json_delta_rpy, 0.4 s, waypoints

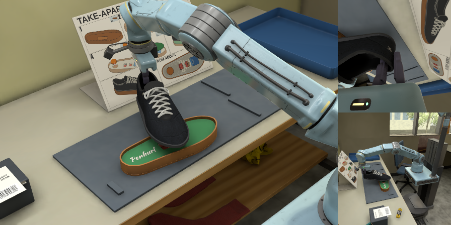R 727 64 126, 1 -1 -100, 93 -37 1, 14. Base. Camera -282 761 812, 66 -51 -56, -64 -77 -6

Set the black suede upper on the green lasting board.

{"arm": {"position": {"x": -24.1, "y": 88.8, "z": 1.3}, "rotation": {"roll": 1.7, "pitch": 0.2, "yaw": 32.8}, "grip": 0.01}, "base": {"forward": 0.0, "left": 0.5, "turn_left": 0.0}}
